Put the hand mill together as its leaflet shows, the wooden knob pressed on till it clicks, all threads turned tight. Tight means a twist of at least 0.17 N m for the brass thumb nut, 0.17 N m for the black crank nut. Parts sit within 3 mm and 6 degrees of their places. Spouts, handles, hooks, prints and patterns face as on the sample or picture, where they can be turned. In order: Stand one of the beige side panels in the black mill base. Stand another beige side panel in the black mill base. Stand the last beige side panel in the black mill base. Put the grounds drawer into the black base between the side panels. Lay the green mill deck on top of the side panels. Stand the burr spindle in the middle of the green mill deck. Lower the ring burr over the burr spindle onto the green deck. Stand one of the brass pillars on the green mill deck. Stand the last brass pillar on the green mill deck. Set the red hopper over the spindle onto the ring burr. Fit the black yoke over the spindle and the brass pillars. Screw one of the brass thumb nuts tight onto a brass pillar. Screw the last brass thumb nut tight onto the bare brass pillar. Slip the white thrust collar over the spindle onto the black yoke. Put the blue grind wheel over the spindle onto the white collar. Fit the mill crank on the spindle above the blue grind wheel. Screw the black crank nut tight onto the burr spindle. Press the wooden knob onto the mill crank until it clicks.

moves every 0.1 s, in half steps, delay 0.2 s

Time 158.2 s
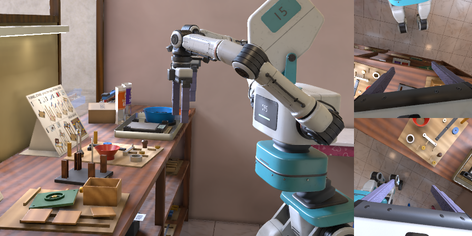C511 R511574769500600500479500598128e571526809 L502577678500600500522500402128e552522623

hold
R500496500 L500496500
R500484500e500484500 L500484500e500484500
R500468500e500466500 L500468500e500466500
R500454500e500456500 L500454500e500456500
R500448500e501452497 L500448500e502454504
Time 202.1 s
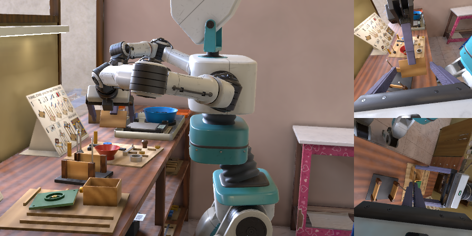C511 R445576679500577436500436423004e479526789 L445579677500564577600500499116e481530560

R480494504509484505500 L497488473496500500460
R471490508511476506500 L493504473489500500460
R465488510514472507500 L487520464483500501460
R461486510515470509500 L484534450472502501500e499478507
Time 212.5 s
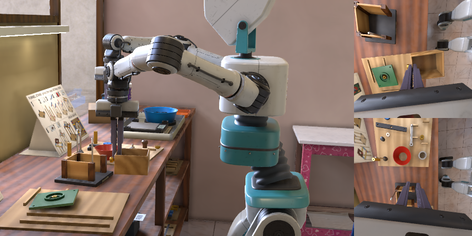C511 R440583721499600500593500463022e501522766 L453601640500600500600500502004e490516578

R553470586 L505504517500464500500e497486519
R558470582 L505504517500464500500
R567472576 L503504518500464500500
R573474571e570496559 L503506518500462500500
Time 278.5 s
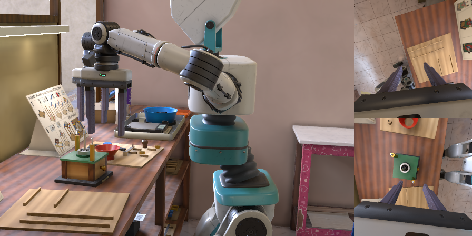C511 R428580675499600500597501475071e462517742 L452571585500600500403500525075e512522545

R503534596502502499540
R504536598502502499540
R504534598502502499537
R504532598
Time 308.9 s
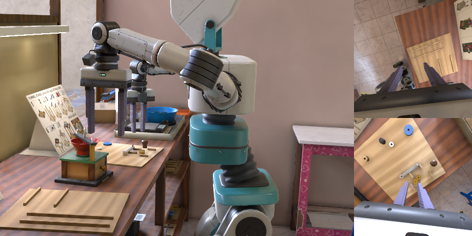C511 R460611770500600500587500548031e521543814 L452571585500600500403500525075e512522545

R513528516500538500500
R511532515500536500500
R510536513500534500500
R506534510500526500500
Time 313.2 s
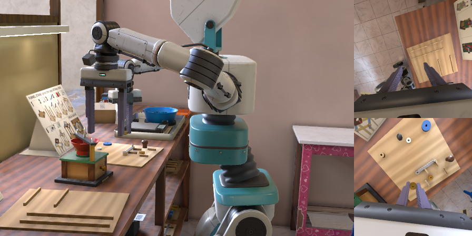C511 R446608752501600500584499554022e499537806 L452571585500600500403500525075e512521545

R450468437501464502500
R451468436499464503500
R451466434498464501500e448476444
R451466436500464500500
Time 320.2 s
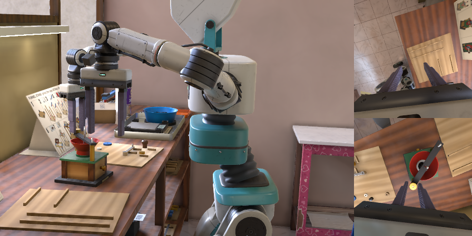C511 R409597703500600500449500414034e462520756 L452571585500600500403500525075e512521545

R500502500500390500500
R500500500500390500500
R499500498500392500500
R500500500500392500500
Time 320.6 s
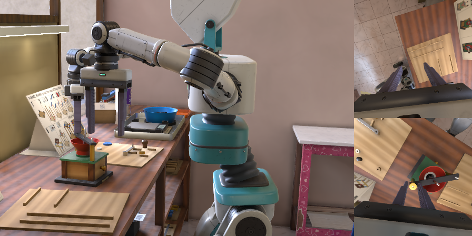C511 R409597704500600500519500402034e462523757 L452571585500600500403500525075e512521545

R500500500500390500500e498506501
R500500500500390500500
R500500500500390500500
R500500500500392500500
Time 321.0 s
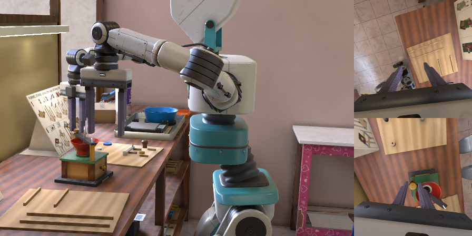C511 R409597703500600500590500456034e461526758 L452571585500600500403500525075e512521545

R500500500500392500500
R500500500500390500500
R500500500502390499500
R500500500500392500500
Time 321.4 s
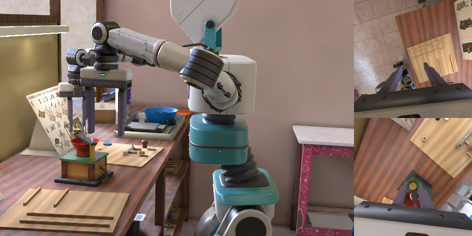C511 R409597703500600500593500536034e461528759 L452571585500600500403500525075e512521545

R500502500500392500500e500502500
R501500502500390500500
R500498500500390500500
R500500500500392500479
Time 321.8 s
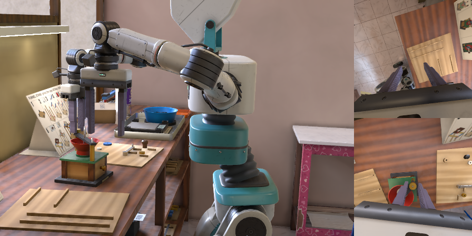C511 R409597704500600500537500593034e460530759 L452571585500600500403500525075e512522545

R500502500500392500500
R500500500501398502500
R500500500501436502500
R500500500500476500500
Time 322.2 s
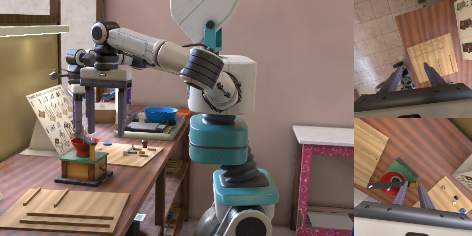C511 R409597703500600500457500590032e460532759 L452571585500600500403500525075e512522545

hold
hold
hold
hold
R500500500500546500500
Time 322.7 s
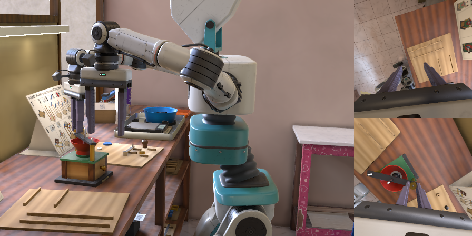C511 R409597703500600500440500580023e460533759 L452571585500600500403500525075e512522545

R500500500500592500500e502488499
R500500500500608500500
R500500500500610500500
R500500500499610498500
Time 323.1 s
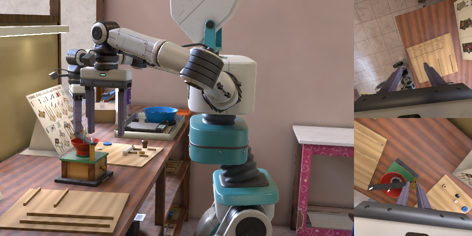C511 R409597703500600500480500598023e460532759 L452571585500600500403500525075e512521545

R500500500499610498500
R500500500500610500500
R500500500500608500500
R500500500500608500500e504484498
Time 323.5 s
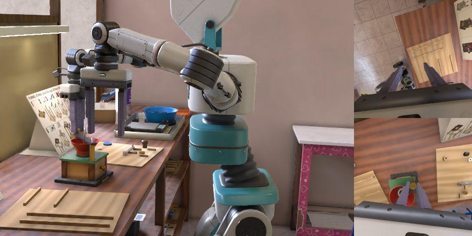C511 R409597703500600500559500581022e460530759 L452571585500600500403500525075e512521545

R500500500500610500500
R500500500500610500500
R500500500500610500500
R501500502500610500500
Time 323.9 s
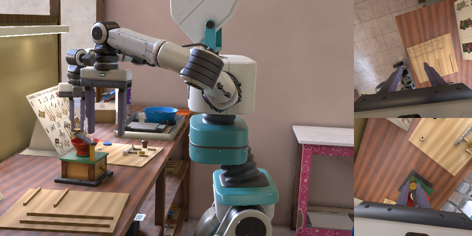C511 R409597703500600500599500511022e461528758 L452571585500600500403500525075e512521545

R501500502500608500500
R501500502500608500500
R500500500500610500500e506484498
R500500500500610500500
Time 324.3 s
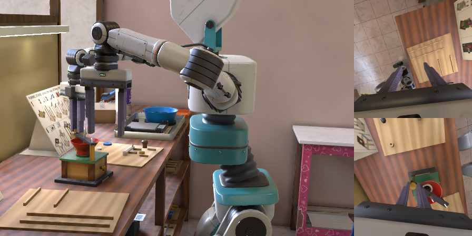C511 R409597703499600500576500435022e461526758 L452571585500600500403500525075e512521545

R502500499500608500500
R502500499500608500500
R502502499499610498500
R502502499499610498500e507482495
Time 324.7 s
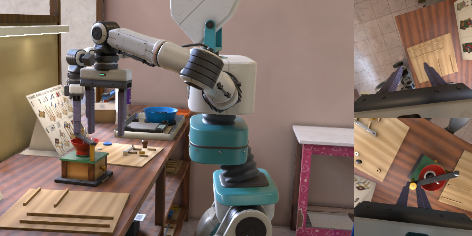C511 R409597703499600500504500400022e462523757 L452571585500600500403500525075e512521545

R502502499500610500500
R502502499500610500500
R502502499500608500500
R502502499500608500500
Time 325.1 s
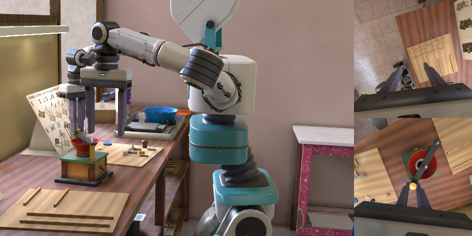C511 R409597703499600500429500430022e462520755 L452571585500600500403500525075e512521545

R502502499498610501500
R502502499498610501500
R500502500499602498512
R500500500499562498500
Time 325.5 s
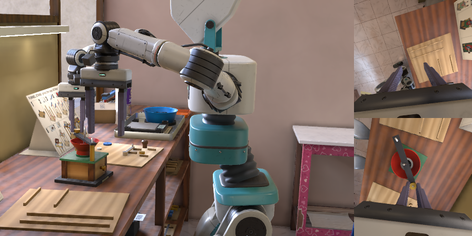C511 R409597704499600500400499505022e463517754 L452571585500600500403500525075e512521545

R500500500500514500500
R500500500500458500500
R500500500500414500500
R500500500500394500500e496510506
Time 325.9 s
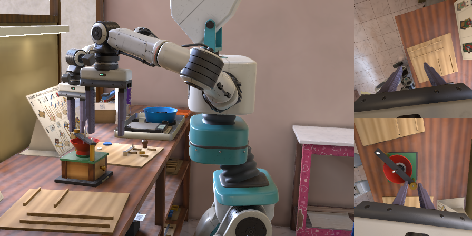C511 R409597703500600500407500536034e464515753 L452571585500600500403500525075e512521545

R497500499500390500500
R498500501500390500500
R500500500500390500500
R500500500498390501500
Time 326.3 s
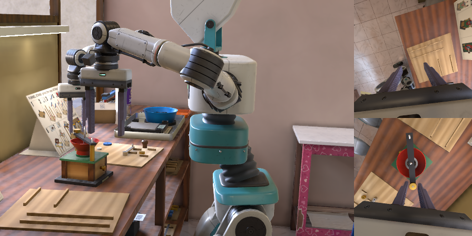C511 R409597703500600500405500469034e463518754 L452571585500600500403500525075e512521545

R500500500500392500500
R500500500500392500500
R500500500500390500500
R500500500500390500500
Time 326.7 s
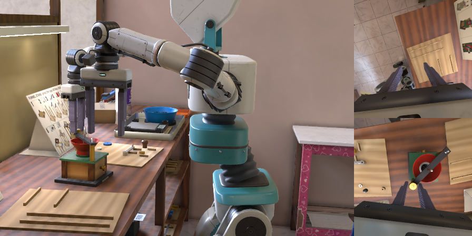C511 R409597703500600500468500405034e462521756 L452571585500600500403500525075e512521545

R500500500500392500500e499508503
R500500500500392500500
R500500500498390501500
R500500500500390500500
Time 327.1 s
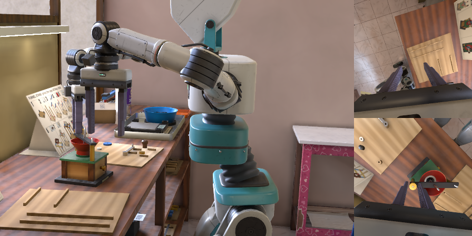C511 R409597703500600500539500408034e461524757 L452571585500600500403500525075e512521545

R500500500500392500500
R500500500500392500500
R500500500500390500500e498506501
R500502500500390500500
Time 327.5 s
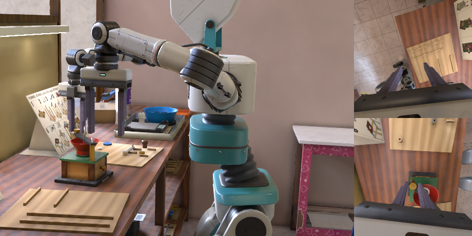C511 R409597703500600500594500466034e461527758 L452571585500600500403500525075e512521545

R500500500500392500500
R500500500500392500500
R500500500500390500500
R500500500500390500500
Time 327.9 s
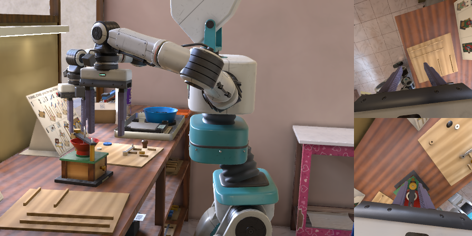C511 R409597703500600500584500555034e460529759 L452571585500600500403500525075e512521545

R500500500500392500500
R500500500500392500500e498500496
R500500500500390500479
R500500500501390502500
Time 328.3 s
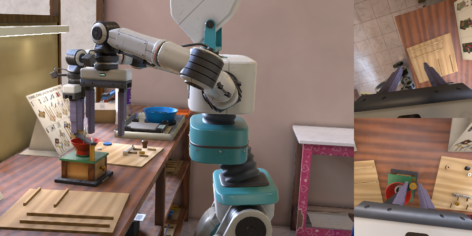C511 R409597703500600500517500599034e460531759 L452571585500600500403500525075e512521545

R500500500501398502500
R500500500500436500500
hold
hold
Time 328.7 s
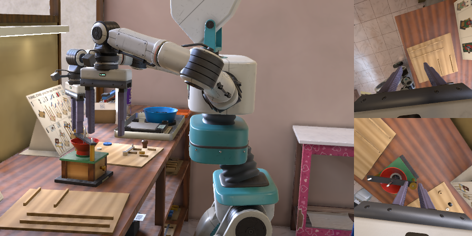C511 R409597703500600500444500583026e460532759 L452571585500600500403500525075e512521545

hold
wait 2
R500502500502546499500
R500502500500590500500
R500502500500608500500
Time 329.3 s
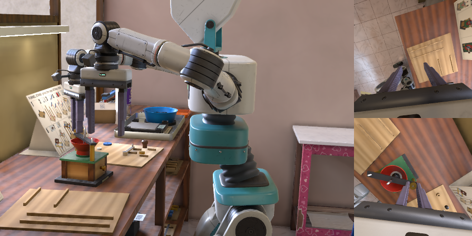C511 R409597703500600500444500583024e460532759 L452571585500600500403500525075e512521545

R500502500500608500500
R500502500500608500500e501488497
R500502500500610500500
R500502500500610500500
